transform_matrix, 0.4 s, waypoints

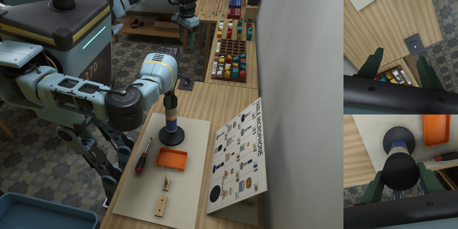R 390 9 248, 0 -1 -100, 3 -100 1, 59. L 399 305 366, 2 0 -100, -77 63 -1, 62. Base. Camera 582 -687 889, -18 68 -71, 97 24 -2
right matrix: 1.000 0.028 -0.002 0.390 0.028 -1.000 -0.014 0.009 -0.002 0.014 -1.000 0.248; gripper: 0.059
left matrix: -0.633 -0.774 0.015 0.399 -0.774 0.633 0.003 0.305 -0.012 -0.010 -1.000 0.366; gripper: 0.062
base: 0.000 0.000 0.000

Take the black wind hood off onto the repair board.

right matrix: 1.000 0.026 -0.003 0.380 0.026 -1.000 -0.014 -0.054 -0.004 0.014 -1.000 0.251; gripper: 0.056
left matrix: -0.633 -0.774 0.015 0.399 -0.774 0.633 0.003 0.305 -0.012 -0.009 -1.000 0.365
